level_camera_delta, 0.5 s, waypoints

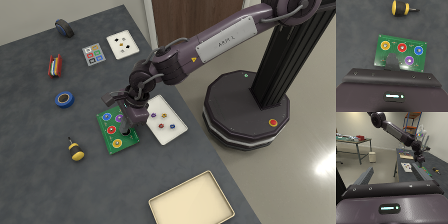R -75 453 773, 45 7 -89, -87 -20 -46, 110. L -182 611 321, -44 86 -25, -49 0 87, 0. Camera 646, -6 85 52, 100 7 0

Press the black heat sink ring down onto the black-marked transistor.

R501500500500500500500 L500507501500500500501
